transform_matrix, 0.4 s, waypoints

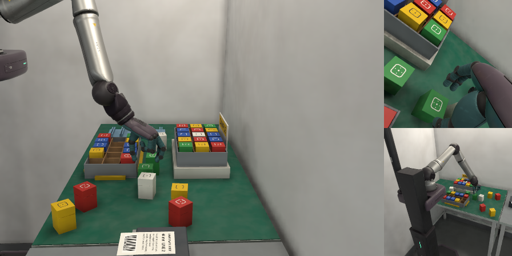R 601 -185 98, 0 0 -100, 100 -2 0, 55, tips 15 12 124, 24 82 126, 7 82 126, -10 40 66, -21 40 59. Base. Camera 667 -1239 520, 7 95 -29, 100 -6 3
matrix: 0.020 1.000 0.002 0.601 1.000 -0.020 0.004 -0.185 0.004 0.001 -1.000 0.098; gripper: 0.055; thumb: 0.015 0.012 0.124; index: 0.024 0.082 0.126; middle: 0.007 0.082 0.126; ring: -0.010 0.040 0.066; little: -0.021 0.040 0.059
base: 0.000 0.000 0.000

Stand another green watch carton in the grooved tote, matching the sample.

matrix: 0.020 1.000 0.000 0.601 1.000 -0.020 -0.004 -0.183 -0.004 0.000 -1.000 0.068
